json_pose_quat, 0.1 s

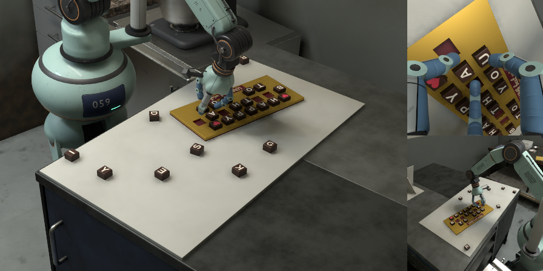R 421 173 984, -40 -3 -92, -53 83 20, 45, tips 0 -32 147, 25 15 146, -27 15 146. Base. Camera 1744 -713 1962, -69 46 -56, 54 84 3
{"arm": {"position": [0.421, 0.173, 0.984], "rotation": [0.199, 0.292, -0.935, -0.044], "gripper": 0.045, "thumb": [0.000, -0.032, 0.147], "index": [0.025, 0.015, 0.146], "middle": [-0.027, 0.015, 0.146]}, "base": [0.000, 0.000, 0.000]}

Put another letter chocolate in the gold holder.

{"arm": {"position": [0.401, 0.139, 1.000], "rotation": [0.148, 0.294, -0.944, -0.033], "gripper": 0.058, "thumb": [0.000, -0.037, 0.146], "index": [0.032, 0.018, 0.147], "middle": [-0.032, 0.018, 0.147]}}
